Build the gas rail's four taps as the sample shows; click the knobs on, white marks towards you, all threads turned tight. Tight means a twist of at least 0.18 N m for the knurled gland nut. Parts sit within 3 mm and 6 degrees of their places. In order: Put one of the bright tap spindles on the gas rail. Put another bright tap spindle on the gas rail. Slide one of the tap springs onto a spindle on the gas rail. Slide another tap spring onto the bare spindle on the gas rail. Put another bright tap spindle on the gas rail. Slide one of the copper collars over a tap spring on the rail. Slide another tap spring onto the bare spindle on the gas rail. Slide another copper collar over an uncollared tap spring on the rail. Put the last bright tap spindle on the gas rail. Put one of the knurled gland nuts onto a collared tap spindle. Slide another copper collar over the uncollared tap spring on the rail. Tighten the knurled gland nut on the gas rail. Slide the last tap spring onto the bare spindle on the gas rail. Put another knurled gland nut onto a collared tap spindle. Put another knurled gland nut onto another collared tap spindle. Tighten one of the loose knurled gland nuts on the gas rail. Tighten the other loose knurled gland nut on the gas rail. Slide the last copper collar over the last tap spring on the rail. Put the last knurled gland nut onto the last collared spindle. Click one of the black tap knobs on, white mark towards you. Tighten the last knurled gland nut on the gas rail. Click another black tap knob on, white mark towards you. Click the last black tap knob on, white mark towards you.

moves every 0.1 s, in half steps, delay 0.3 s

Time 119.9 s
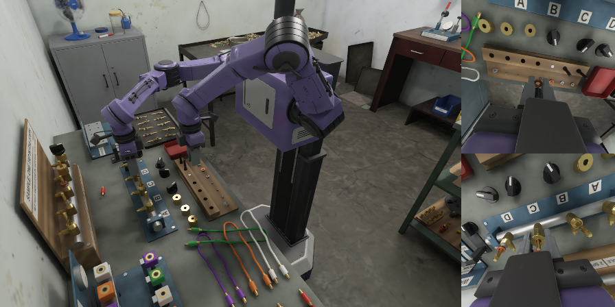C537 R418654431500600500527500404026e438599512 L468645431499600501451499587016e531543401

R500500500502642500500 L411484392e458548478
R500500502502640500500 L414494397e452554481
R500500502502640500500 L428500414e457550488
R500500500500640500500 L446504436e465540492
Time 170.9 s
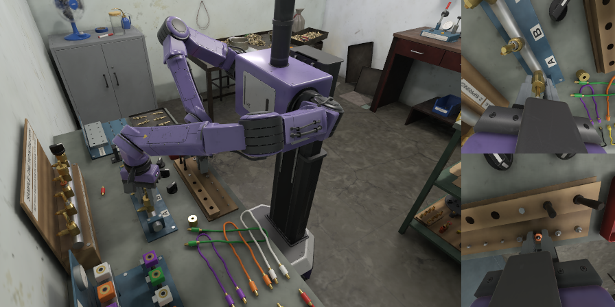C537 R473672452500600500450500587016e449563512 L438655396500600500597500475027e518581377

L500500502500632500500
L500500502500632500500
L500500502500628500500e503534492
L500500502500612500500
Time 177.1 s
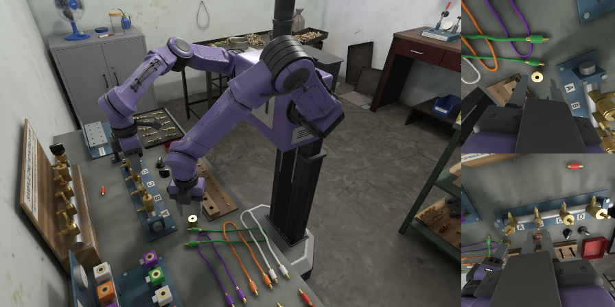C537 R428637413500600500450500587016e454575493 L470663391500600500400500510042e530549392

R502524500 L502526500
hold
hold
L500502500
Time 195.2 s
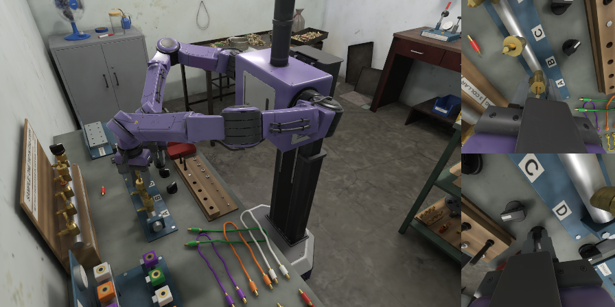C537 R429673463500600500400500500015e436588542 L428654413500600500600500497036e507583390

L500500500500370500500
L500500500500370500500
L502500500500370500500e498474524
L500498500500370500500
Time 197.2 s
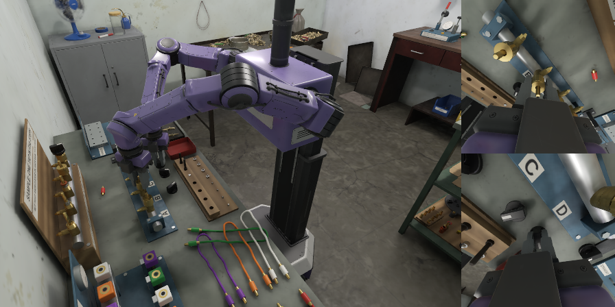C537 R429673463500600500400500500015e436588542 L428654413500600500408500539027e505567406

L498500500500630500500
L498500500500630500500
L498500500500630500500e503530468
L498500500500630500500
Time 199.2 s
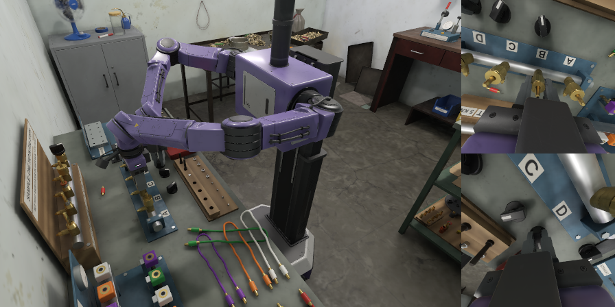C537 R429673463500600500400500500015e436588542 L428654413500600500547500412027e507590387

L502500500500590500500
L502500500500558500500
L502500500500534500500
hold
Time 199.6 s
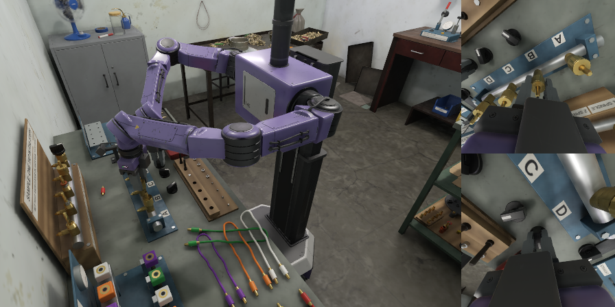C537 R429673463500600500400500500015e436588542 L428654413500600500475500403027e507595386

hold
hold
hold
L502500500500484500510
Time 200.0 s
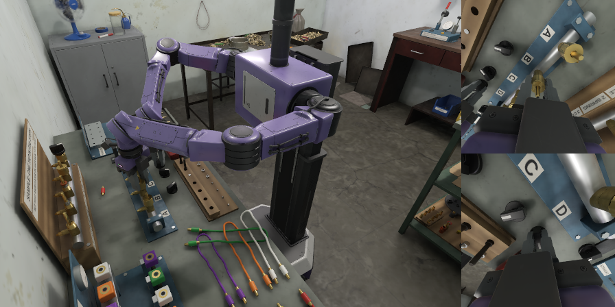C537 R429673463500600500400500500015e436588542 L428654413500600500449500414027e507597386

L502500500500464500509
L500498500500428500500e500488502
L500500500500400500500
L500500500500380500500
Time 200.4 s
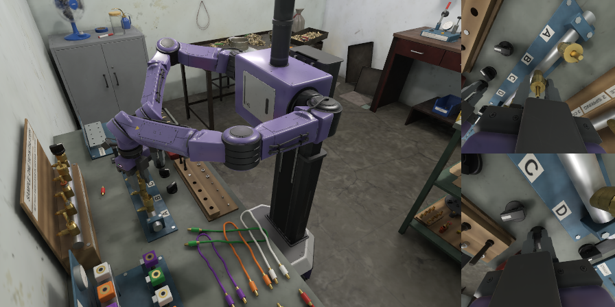C537 R429673463500600500400500500015e436588542 L428655413500600500450500413037e507597386

L500500500500372500500e502472504
L500500500500370500500
L500500500500370500500
L500498500500370500500e499474508
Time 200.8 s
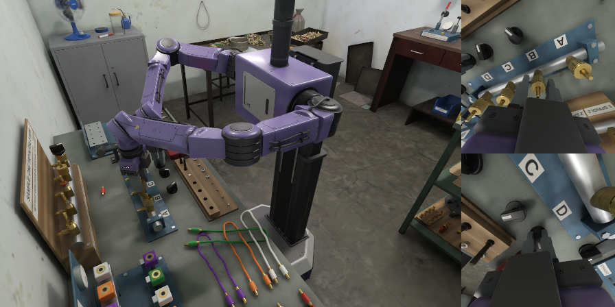C537 R429673463500600500400500500015e436588542 L428654413500600500499500400036e507594386

L500498500500370500500
L500500500502370500500
L500500498500370500500
L500500498500370500500e499472514
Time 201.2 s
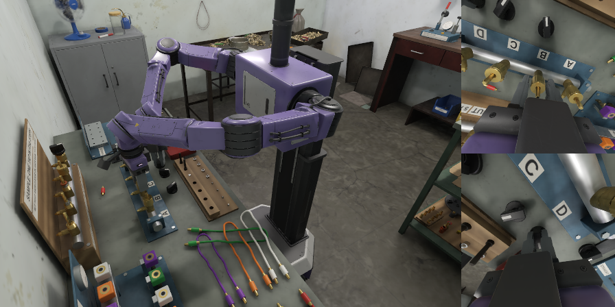C537 R429673463500600500400500500015e436588542 L428654413500600500569500428036e507588388

L500498500500370500500
L500500500502370500500
L502500500502370500500e496470518
L502500500500370498500
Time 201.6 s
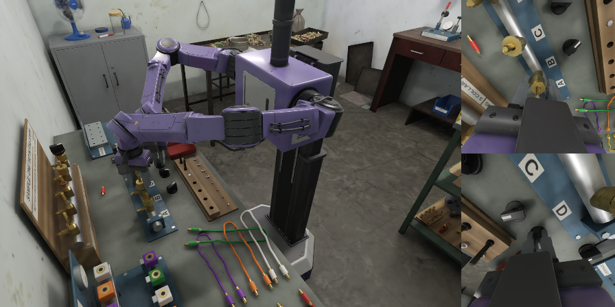C537 R429673463500600500400500500015e436588542 L428654413499600500600501496036e507583390

L500498500500370498500e496474524
L500498500500370500500
L500498500500370500500
L502500500500370500500e498476524
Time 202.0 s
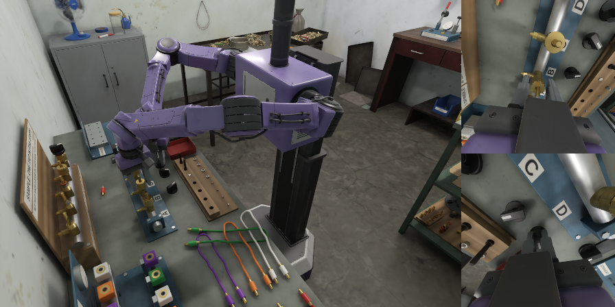C537 R429673463500600500400500500015e436588542 L428655413499600500574500567036e507578393

L500500500500370500500
L500500500502370500500
L500500500500370500500
L500500500500370500500e497480532
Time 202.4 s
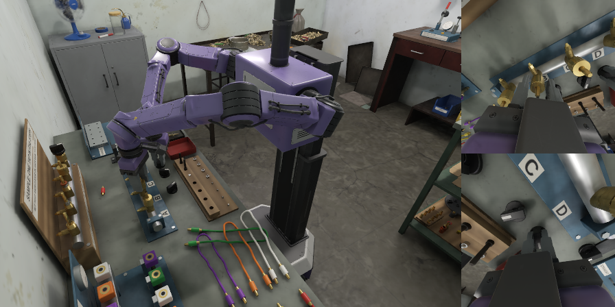C537 R429673463500600500400500500015e436588542 L428654413500600500506500600036e506573397

L500498500500372500500
L500500500500390500500
L500498500500412500500
L500500500500442500500
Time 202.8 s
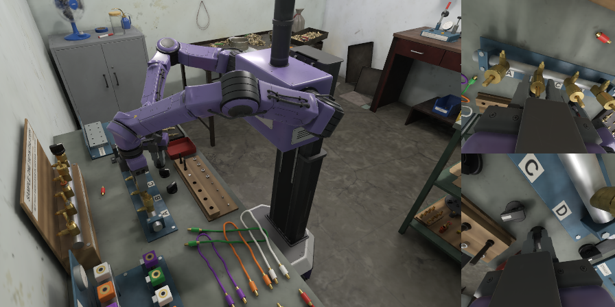C537 R429673463500600500400500500015e436588542 L428654413500600500435500576036e506569403

L500498500500470500464
L500500500500500500500
L500500500502530500500
L500500500502568500500
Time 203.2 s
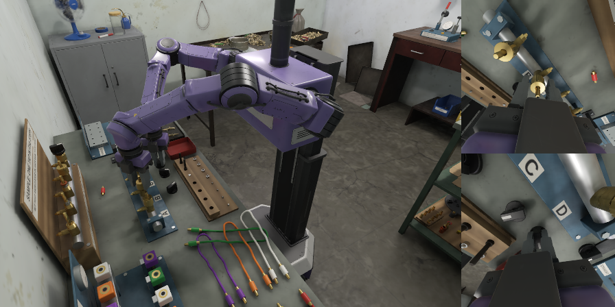C537 R429673463500600500400500500015e436588542 L428654413500600500404500529036e505567407

L500500500500600500500e503516466
L500500500500620500500
L500500500500628500500
L500500500500630500500
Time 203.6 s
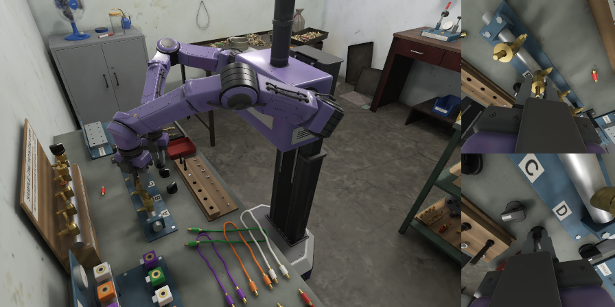C537 R429673463500600500400500500015e436588542 L428654413500600500408500539027e505568406

L500500500500630500500e503526466
L500500500500630500500
L500500500500630500500
L500500500500630500500
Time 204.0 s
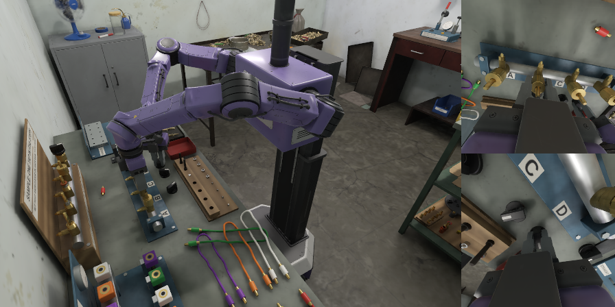C537 R429673463500600500400500500015e436588542 L428654413500600500458500591027e506571401

L500500502500630500500e503532472
L500500502500630500500
L500500502500630500500
L500500502500630500500
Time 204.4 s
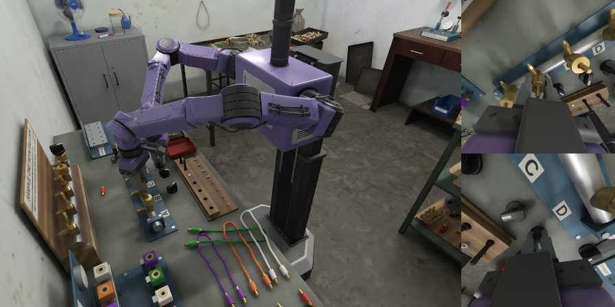C537 R429673463500600500400500500015e436588542 L428654413500600500533500594027e506575396

L500500502500630500500e502532480
L500500502500630500500
L500500502500630500500
L500500502500630500500e502536484
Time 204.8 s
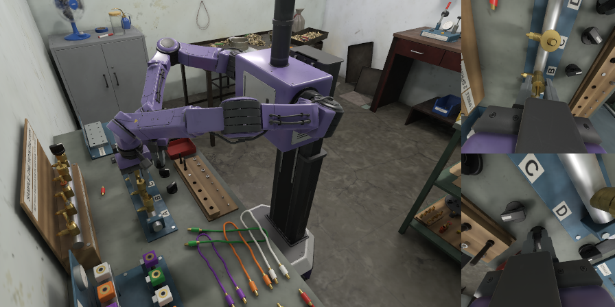C537 R429673463500600500400500500015e436588542 L428654413500600500590500544027e507580392

L500500502500630500500
L500500502500630500500
L500500502500630500500
L500500502500632500500e501530492
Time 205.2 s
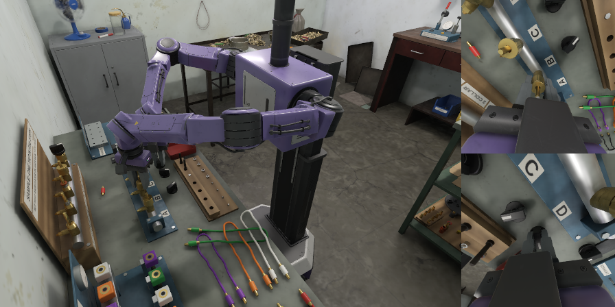C537 R429673463500600500400500500015e436588542 L428655413500600500595500469027e507585389

L500500502500632500500
L500500500500632500500
L500500500500628500500e498530496
L500500500500614500500
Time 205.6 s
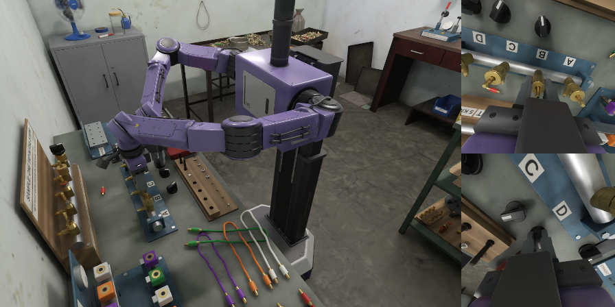C537 R429673463500600500400500500015e436588542 L428655413499600500547500412027e507590387

L500500500500592500500
L502500500500562500500
L502500500500536500500
hold
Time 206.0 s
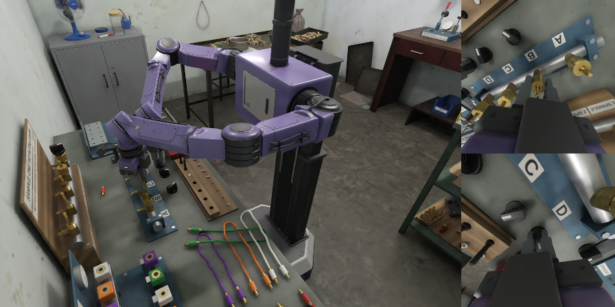C537 R429673463500600500400500500015e436588542 L428655413500600500476500403028e507595386

hold
hold
hold
R500488500 L500500500500504500512
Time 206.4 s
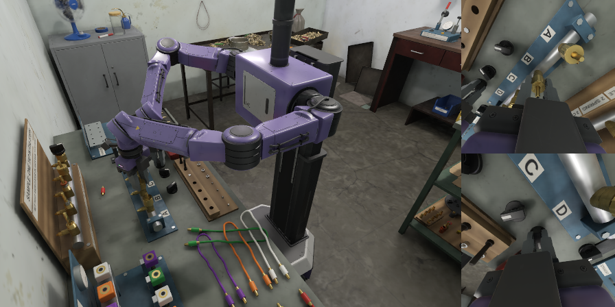C537 R429673463500600500400500500015e436588542 L428655413500600500451500413027e507597386

R500470500500504500500 L500498500
R492444495500522500500 L500482500
R485422488500546500500e510458497 L500462500e500488498
R472406479502562500500e511452487 L500440500
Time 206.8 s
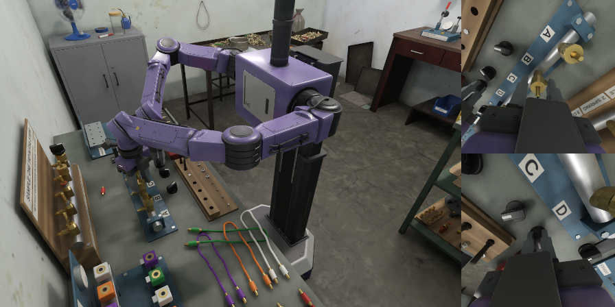C537 R429672463500600500400500500015e436588542 L428655413500600500450500414039e507597386

R461402470502568500500 L502430500500494500491
R448406462500570500500 L506442505500460500500
R440412456500570500500 L511462509500422500500
R433422451500570502500e514466443 L519482514500394500500e511462495
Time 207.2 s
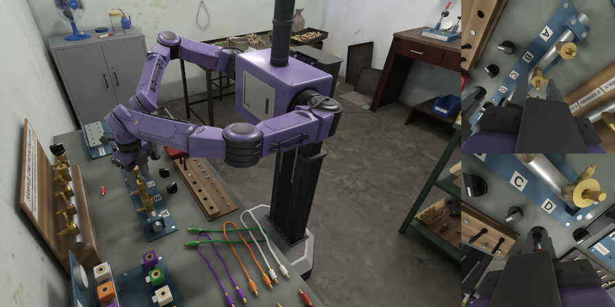C537 R426659461500600500404500526015e437581541 L428648413500600500449500414034e507595386

R431434449500570502500 L522488516500382500500e513464493
R440456456500568502500 L526494519502380500500
R455474467500562500500 L530498523502380500500
R474488481500544500500 L532502525502380498500
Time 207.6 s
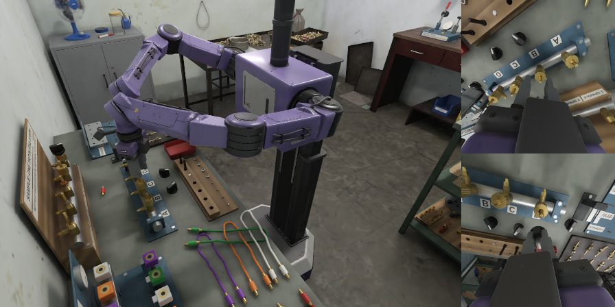C537 R416644454500600500423500563015e440573534 L430641415499600500491500400030e509588386

R485494490498526502500 L534506526500380498500e516456502
L532510525500380498500e514460503
L532516523500380500500e514462505
L530520523500380500500e511462509
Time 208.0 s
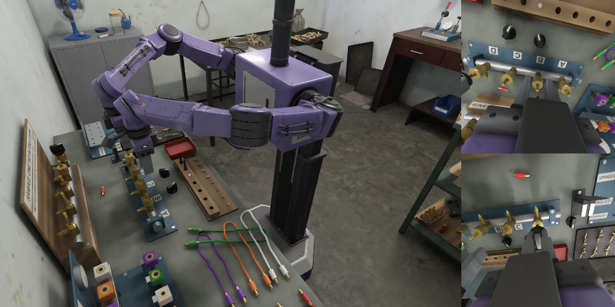C537 R409640448501600501448500585015e441571524 L435641419499600500558501419030e511580385

L528524521502380498500
L524526519502380498500
L522530518502378500500
L520532516500378500500e501466526
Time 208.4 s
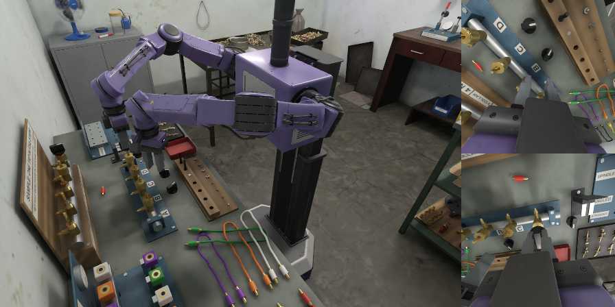C537 R408640448500600500450500587015e442571524 L440644423499600500597501477030e514573386

L519536514500380500500e499470528
L515536510500380498500e495474532
L513538509500380498500e494472538
L509536507500380500500e492474541
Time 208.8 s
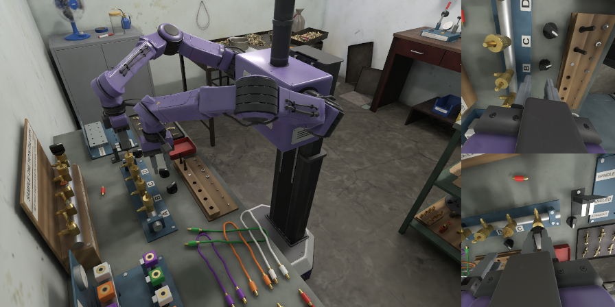C537 R408640448500600500450500587015e442571524 L444649426499600500588501547030e515567389

L509536507500380500500
L508532505500380500500
L506528505500380500500
L504522502500380500500e493480550
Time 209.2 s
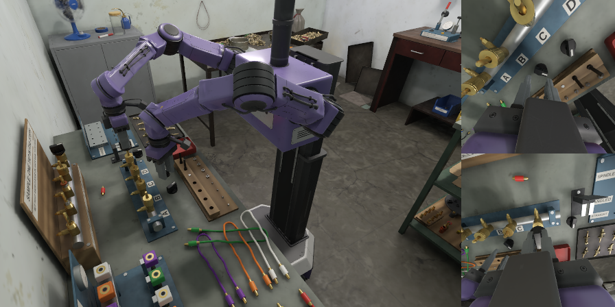C537 R408640448500600500450500587015e442571524 L446656427500600500536500593030e514562396

L502518502500382500500
L502514500500386500500
L502512500500396500500
L502508500500424500500
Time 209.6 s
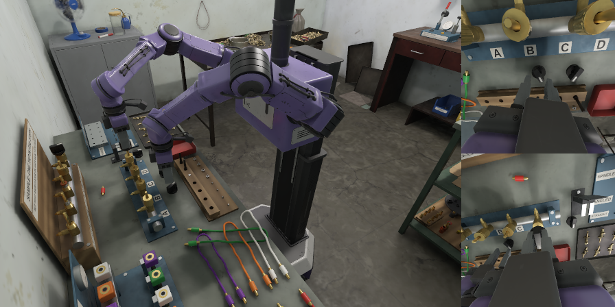C537 R408640448500600500450500587015e442571524 L447661428500600500466500594030e512558405

L500504500500454500500
L500502500500478500500
hold
hold
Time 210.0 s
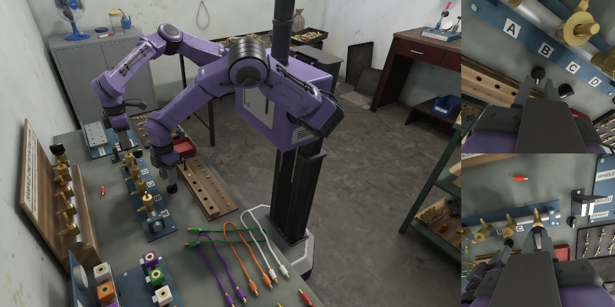C537 R408640448500600500450500587015e442571524 L447663428500600500421500561030e511556413

hold
hold
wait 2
L502516502500504500500
L504534504500508500500
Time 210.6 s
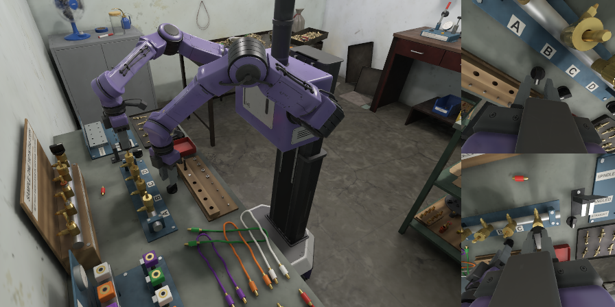C537 R408640448500600500450500587015e442571524 L447663428500600500417500556030e511555414

L504548504
L502550502
L500540502e486522495
L500528502e490516495
hold
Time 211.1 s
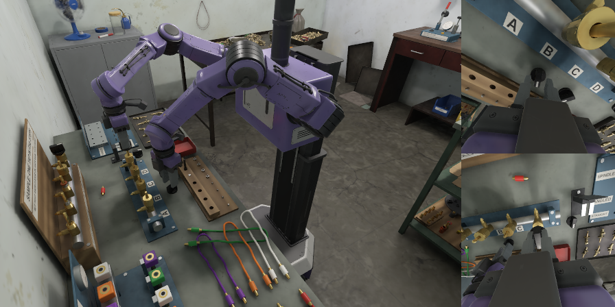C537 R408640448500600500450500587015e442571524 L447667429500600500419500559030e509558414

hold
hold
L502500500500500500470
hold
